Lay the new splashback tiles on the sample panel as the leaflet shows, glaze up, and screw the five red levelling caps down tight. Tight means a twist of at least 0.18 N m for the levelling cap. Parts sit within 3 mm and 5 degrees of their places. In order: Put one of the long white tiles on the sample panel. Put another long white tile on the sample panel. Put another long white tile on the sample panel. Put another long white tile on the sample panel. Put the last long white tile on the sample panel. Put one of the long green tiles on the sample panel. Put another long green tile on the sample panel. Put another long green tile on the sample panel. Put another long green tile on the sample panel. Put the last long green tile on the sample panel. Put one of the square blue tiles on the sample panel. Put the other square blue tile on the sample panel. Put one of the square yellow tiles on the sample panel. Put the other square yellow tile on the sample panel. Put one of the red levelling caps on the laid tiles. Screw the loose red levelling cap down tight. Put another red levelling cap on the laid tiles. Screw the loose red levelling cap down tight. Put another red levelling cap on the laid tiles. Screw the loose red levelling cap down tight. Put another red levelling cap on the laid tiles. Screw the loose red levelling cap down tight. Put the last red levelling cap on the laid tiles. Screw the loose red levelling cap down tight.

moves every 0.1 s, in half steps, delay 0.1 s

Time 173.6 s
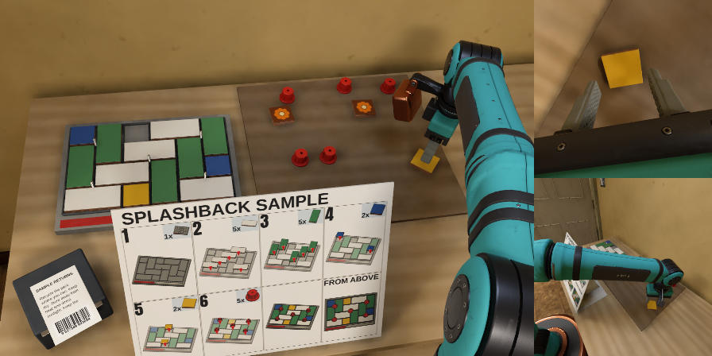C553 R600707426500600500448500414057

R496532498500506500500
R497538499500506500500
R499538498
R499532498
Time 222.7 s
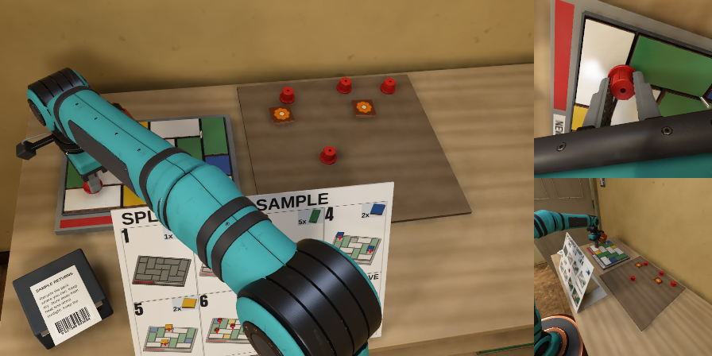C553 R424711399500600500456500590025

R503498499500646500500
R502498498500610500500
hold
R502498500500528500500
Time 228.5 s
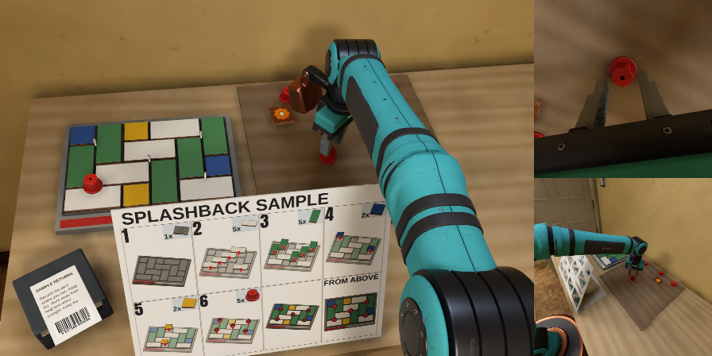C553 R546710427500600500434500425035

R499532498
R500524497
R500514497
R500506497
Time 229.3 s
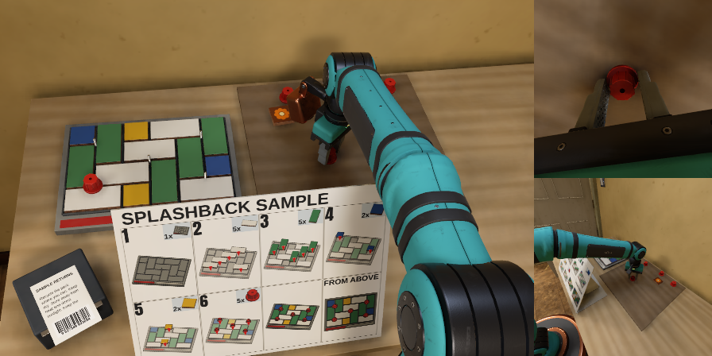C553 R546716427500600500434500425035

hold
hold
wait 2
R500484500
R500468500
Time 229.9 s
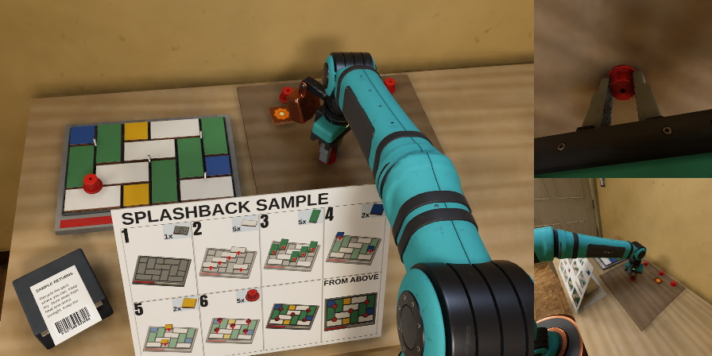C553 R546716427500600500434500425025

R500448497
R500436497
R500438497
R499446498
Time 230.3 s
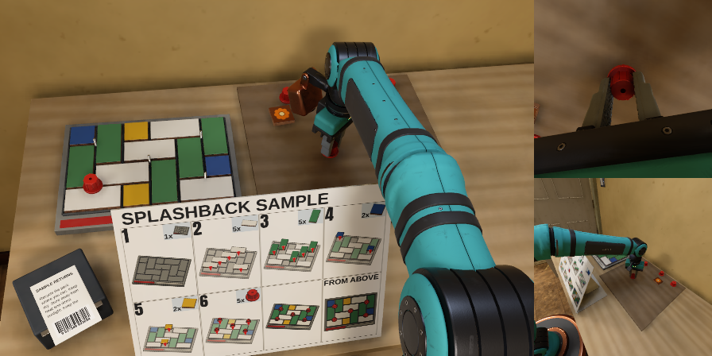C553 R546708427500600500434500425025

R499464498
hold
hold
hold
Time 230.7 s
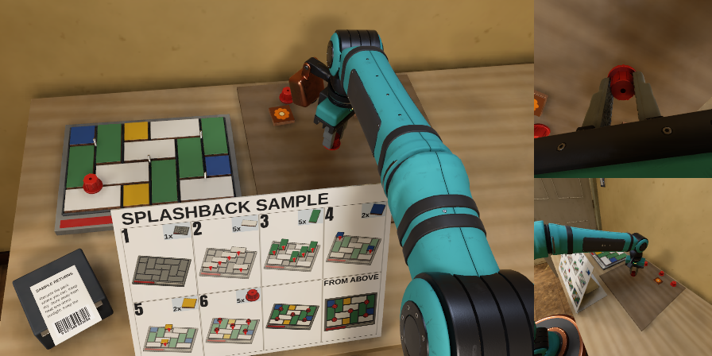C553 R546703427500600500434500425025

hold
R500486497
R496474498500498500500
R479456497500488500500
R455446497500472500500
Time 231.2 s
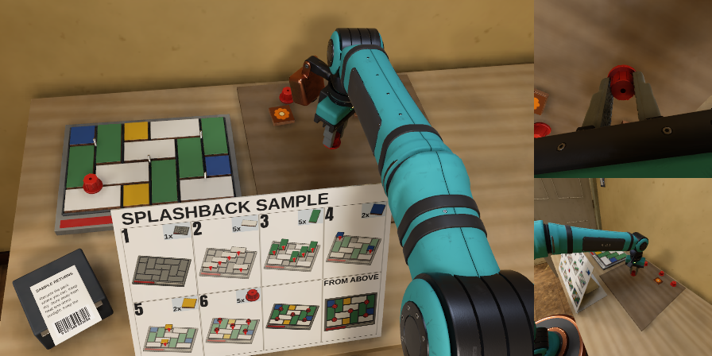C553 R546701427500600500435500424025

R419448498500452500500
R392458498500432500500
R370476497498418501500
R357486498498410501500
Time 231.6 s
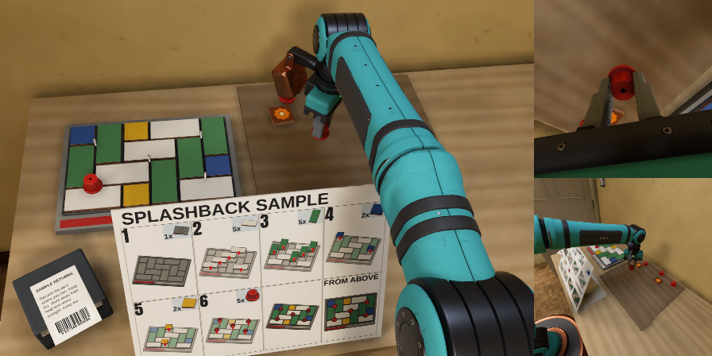C553 R534694427500600500456500410025

R351494495498406501500
R348496497501404502500
R346498497500404502500
R346498497500402502500
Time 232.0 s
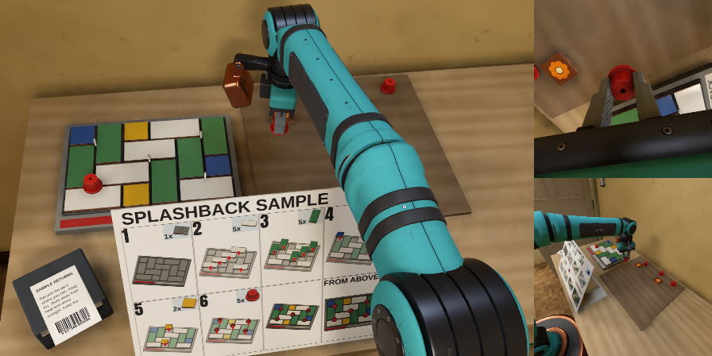C553 R511693427501600500505500400025

R347498497500402502500
R348498498500402502500
R348498498499404502500
R348498498499404502500
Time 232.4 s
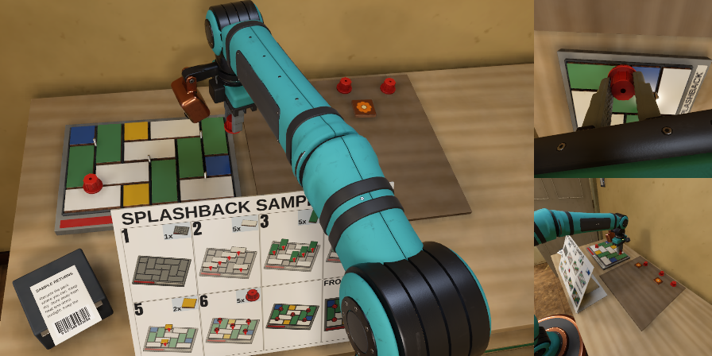C553 R488693427500600500554500416025

R348498497500404500500
R349498496500404500500
R348498497501404502500
R348498497499404503500
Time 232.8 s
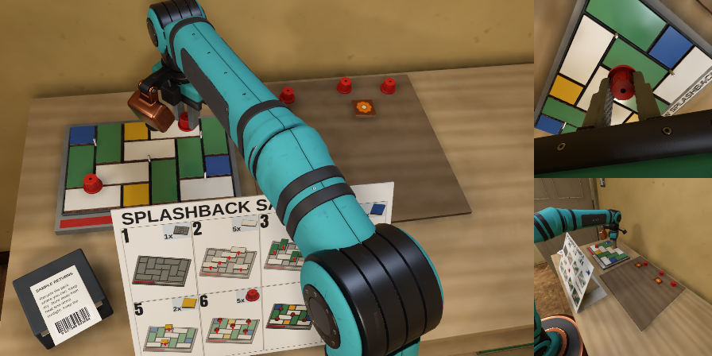C553 R464693427501600500588499453025

R348498498499404503500
R349500497501404502500
R354508498500406502500
R362520497500410500500
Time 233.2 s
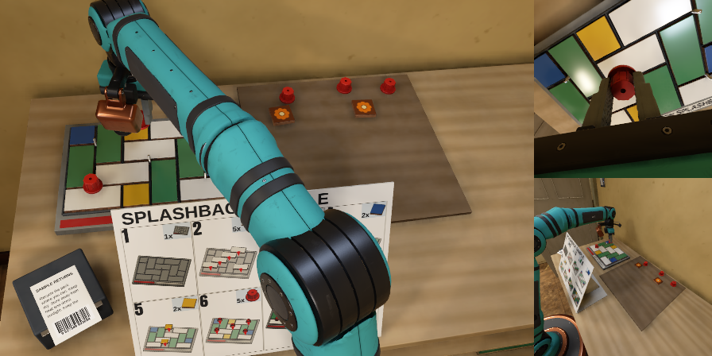C553 R440694427500600500600500503025

R384540497500424500500
R410554499500442500500
R444556498501464503500
R471546496499480502500
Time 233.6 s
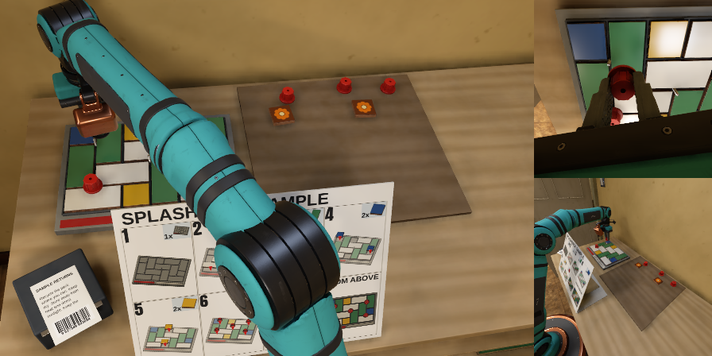C553 R423700426501600500591499542025

R490528497
hold
hold
hold
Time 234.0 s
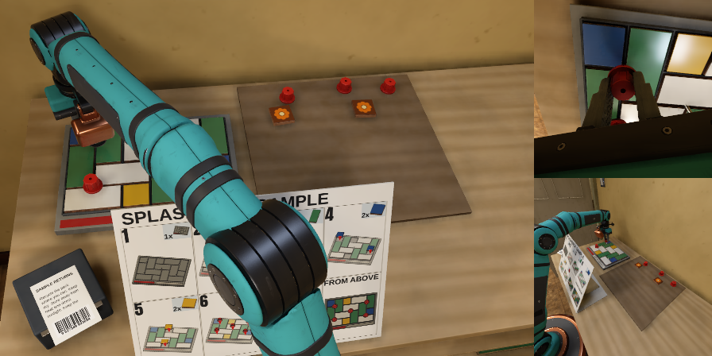C553 R420705426500600499588500547025

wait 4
R504496500
hold
hold
hold
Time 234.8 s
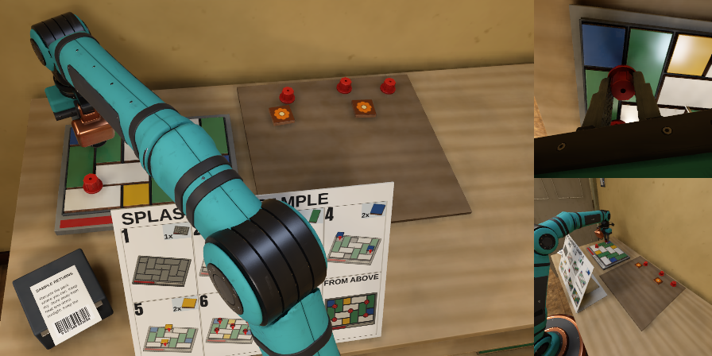C553 R420705426500600499588500547025

hold
R504504497502500501500
R504510497
R504516497
R503518499
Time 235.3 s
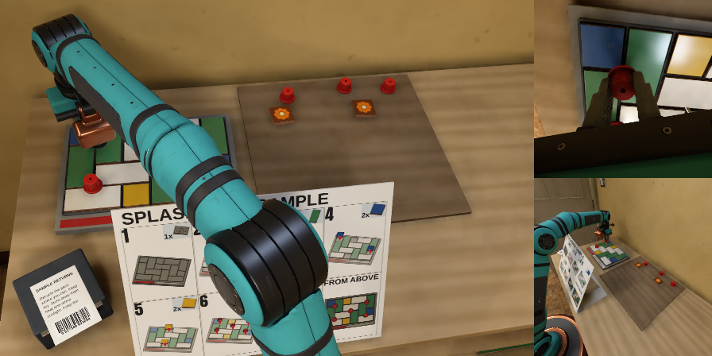C553 R420707426500600500588500547025

R503516499
R503512499500506500500
R504508497500546500500
R504502497500590500500
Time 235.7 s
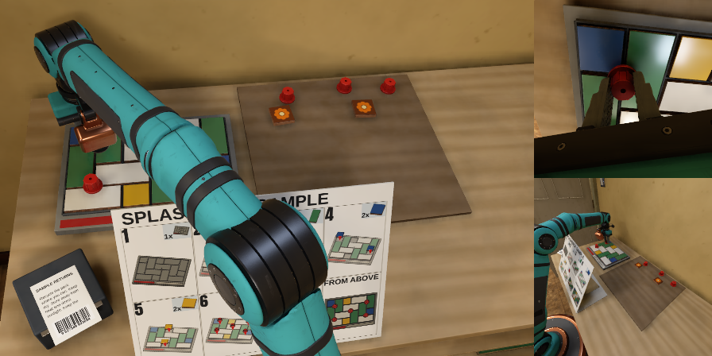C553 R420709426500600500591500543025

R504500497500628500500
R503500497500648500500
R503500496500654500500
R504500498500656500500
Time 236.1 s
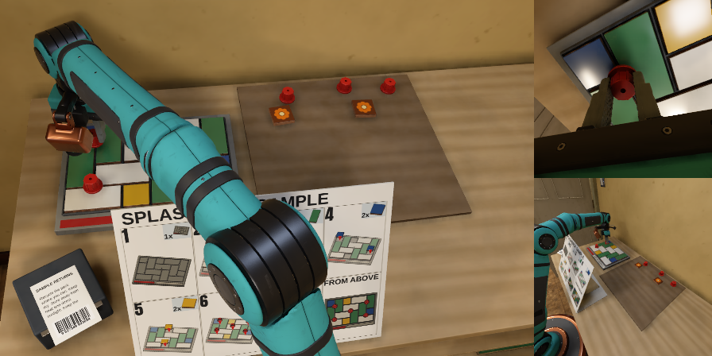C553 R420709426500600500596500473025

R503500497500658500500
R504500498500658500500
R503500497500658500500
R503500497500658500500
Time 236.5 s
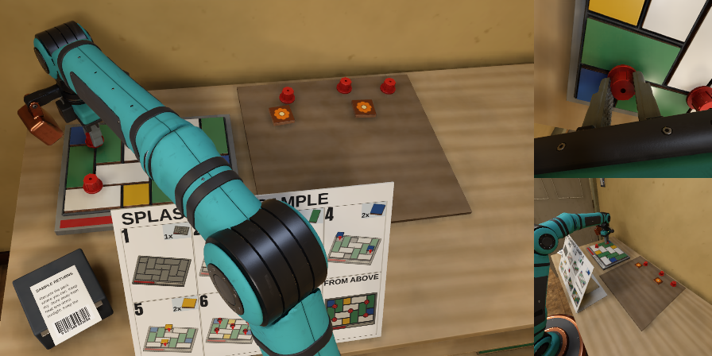C553 R420709426500600500545500411025

R504500497500658500500
R502500499500658500500
R502500498500658500500
R502500498500658500500
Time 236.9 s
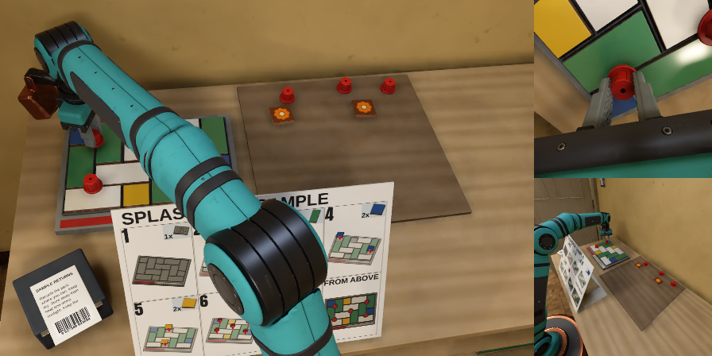C553 R420709426500600500464500407025

R502500499500658500500
R502498499500658500500
R501498499500658500500
R503498499500658500500
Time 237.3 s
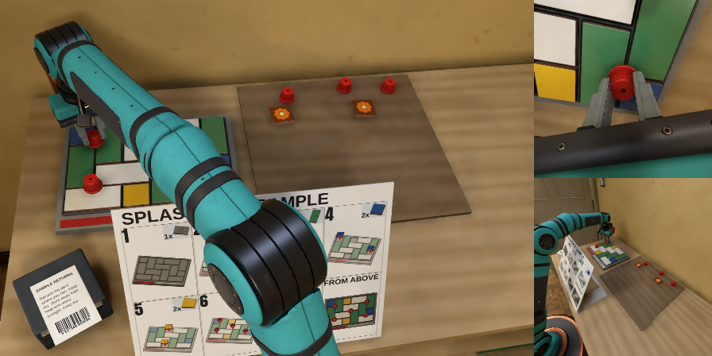C553 R420709426500600500407500464025

R503498499500656500500
R502498498500656500500
R502498498500656500500
R504498499500658500500
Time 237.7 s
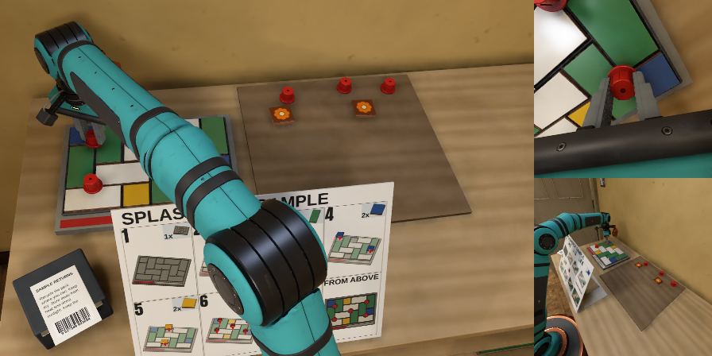C553 R420709426500600500411500545025

R504498498500656500500
R504498499500656500500
R504498498500656500500
R503498499500656500500
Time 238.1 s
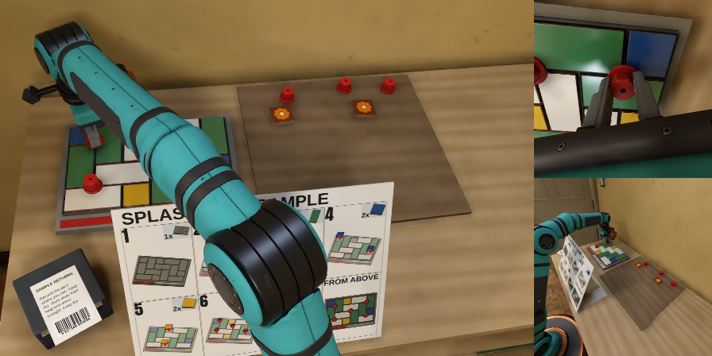C553 R420710426500600500474500597025

R502498499500658500500
R504498498500650500500
R504498497500610500500
R504498499500564500500
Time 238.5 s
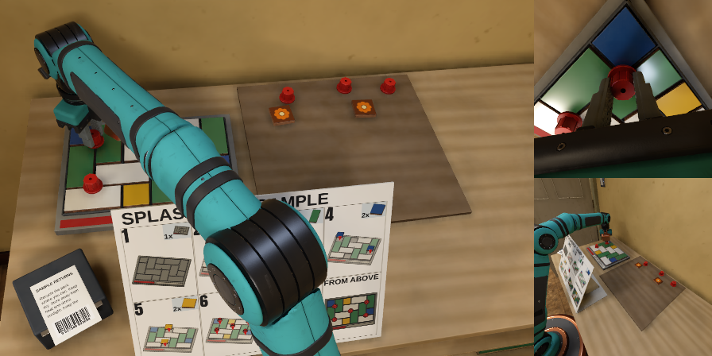C553 R420710426500600500550500587025

R503498498500528500500
hold
hold
hold
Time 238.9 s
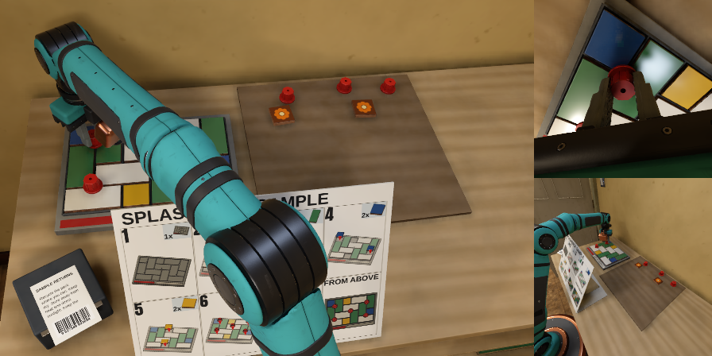C553 R420710426500600500560500580025

hold
R503498498500498500515
R503498498500498500507
hold
hold
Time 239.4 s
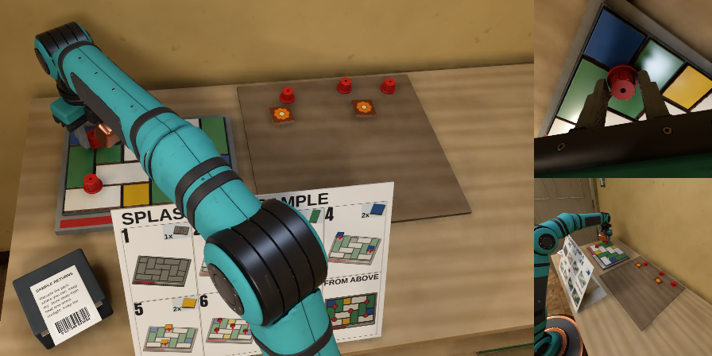C553 R420710426500600500560500580032

R502496499500492500500
R502496499500454500500
R502496499500408500500
R502496499500372500500
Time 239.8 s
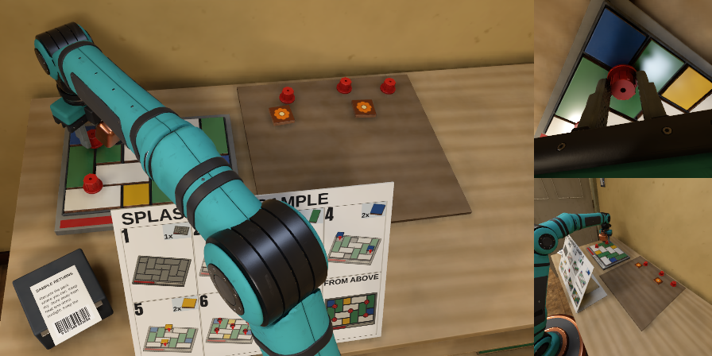C553 R420710426500600500551500586032

R502498499500354500500
R504498499500348500500
R504498500500344500500
R502496498500344500500
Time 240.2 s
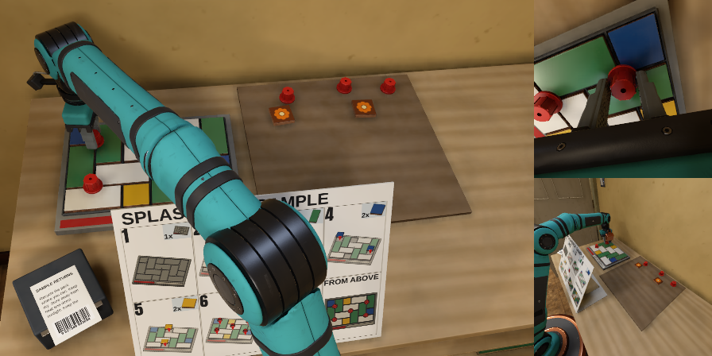C553 R420710426500600500478500597032

R503496499500344500500
R501496498502344501500
R501496499501344501500
R503496498501344502500
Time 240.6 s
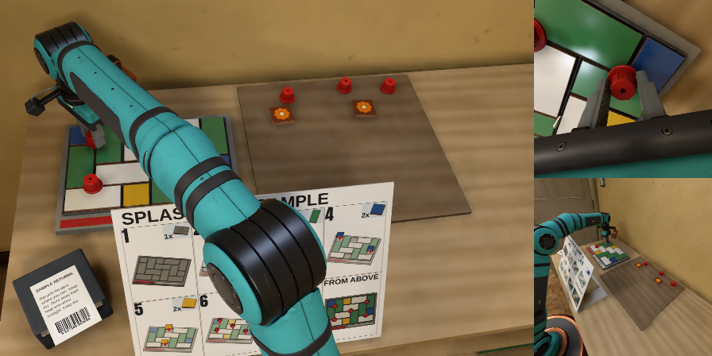C553 R420710426500600500413500549032

R504496498500344500500
R504496499500344500500
R502496500500344500500
R502498498500342502500
